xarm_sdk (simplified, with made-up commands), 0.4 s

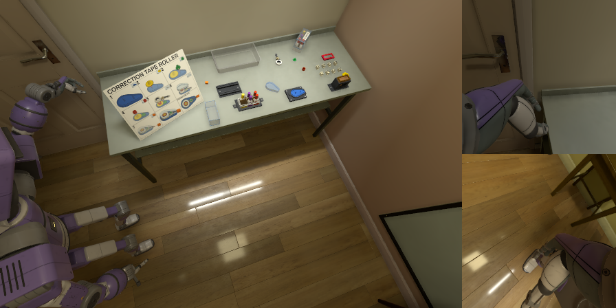R 76 -242 410, 48 19 -86, -87 -1 -49, 96, tips 15 -12 123, 21 106 124, 4 106 125, -13 107 122. L 284 659 941, 56 -2 -83, -4 -100 0, 17, tips 15 -25 125, 15 -69 125, 6 -44 74, -10 -40 66. Base. Camera 562 -361 1917, 23 30 -93, 87 -49 5
right.set_servo_cartesian([76.1, -242.3, 409.9, -150.1, 9.4, -84.2])
right.set_gripper_position(850)
right.move_thumb(15.1, -12.1, 123.1)
right.move_index(21.1, 105.7, 124.2)
right.move_middle(4.0, 106.3, 125.3)
right.move_ring(-12.5, 106.7, 121.6)
left.set_servo_cartesian([284.0, 659.2, 941.4, -179.9, -33.9, -2.4])
left.set_gripper_position(148)
left.move_thumb(15.3, -24.7, 124.6)
left.move_index(15.3, -69.1, 125.1)
left.move_middle(6.1, -43.7, 74.2)
left.move_ring(-9.7, -40.5, 66.0)
base.move(0.0, 0.0, 0.0)

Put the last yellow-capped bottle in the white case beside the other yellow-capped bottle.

right.set_servo_cartesian([76.4, -242.1, 409.9, -150.1, 9.4, -84.2])
right.move_thumb(14.9, -12.0, 123.1)
right.move_middle(3.9, 106.3, 125.3)
right.move_ring(-12.6, 106.7, 121.6)
left.set_servo_cartesian([284.0, 660.0, 940.8, -180.0, -34.0, -2.4])
left.set_gripper_position(149)
left.move_thumb(15.4, -24.6, 124.6)
left.move_index(15.2, -69.3, 125.1)
left.move_middle(5.9, -43.7, 73.8)
left.move_ring(-9.7, -40.4, 66.1)
base.move(-50.2, 73.2, -10.4)
